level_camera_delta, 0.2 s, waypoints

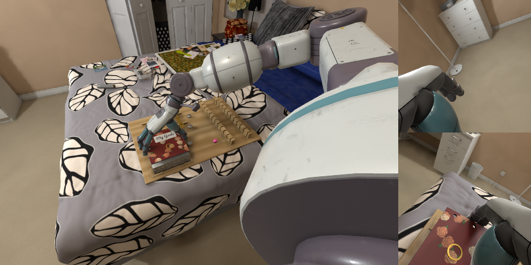R -136 537 470, 6 100 -7, -91 2 -42, 119, tips 22 -26 145, 30 141 148, 6 138 149. L -712 224 -61, 0 100 0, 87 0 -50, 119, tips 22 14 152, 30 -130 154, 6 -130 154. Base. Head -60 45. Camera 1299, 0 71 71, 100 0 0

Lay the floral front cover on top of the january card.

R500506500499500499500t499504501i499485505m500499500 L499500500 B500500500 E501500
